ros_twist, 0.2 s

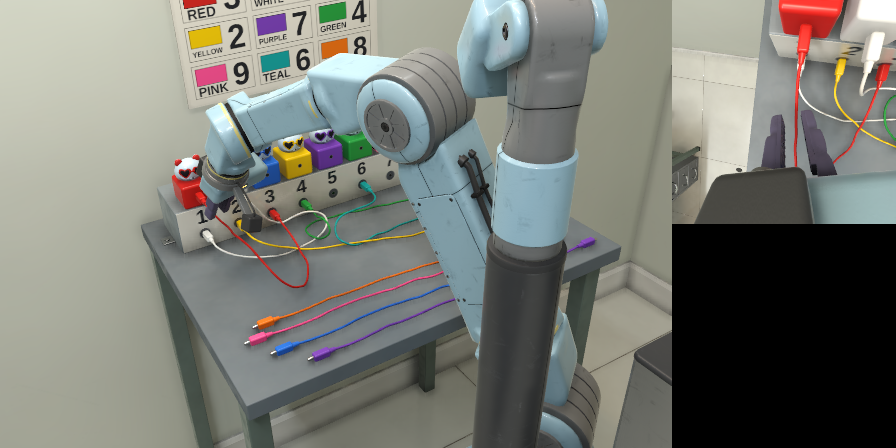R 591 217 129, 47 16 -87, 34 -94 0, 18. Base. Camera -337 468 666, 76 -39 -52, -48 -88 -5

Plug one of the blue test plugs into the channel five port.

twist: {linear: {x: -0.187, y: -0.007, z: -0.045}, angular: {x: 0.00, y: -0.02, z: 0.95}}
gripper: {position: 0.018}
cmd_vel: {linear: {x: 0.000, y: 0.000}, angular: {z: 0.00}}
